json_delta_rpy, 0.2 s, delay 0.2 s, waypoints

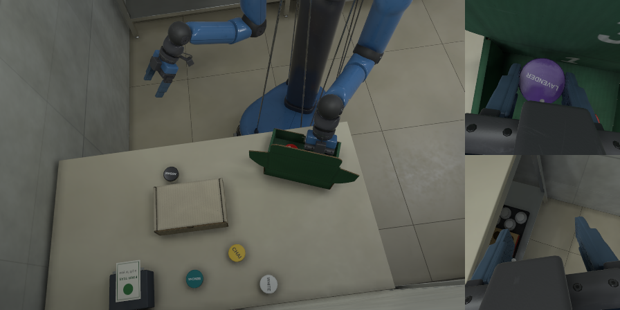R 430 -448 155, 55 -37 -75, -55 -83 0, 80. L 480 182 77, 55 8 -83, 15 -99 0, 54. Base. Camera 942 159 1159, -34 -21 -92, -40 91 -7

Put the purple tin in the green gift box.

{"right": {"position": {"x": -0.5, "y": 0.6, "z": 1.0}}, "left": {"position": {"x": 0.2, "y": 1.8, "z": -42.0}, "rotation": {"roll": -0.3, "pitch": -2.3, "yaw": -0.4}, "grip": 0.47}, "base": {"forward": 0.2, "left": -0.5, "turn_left": 0.0}}
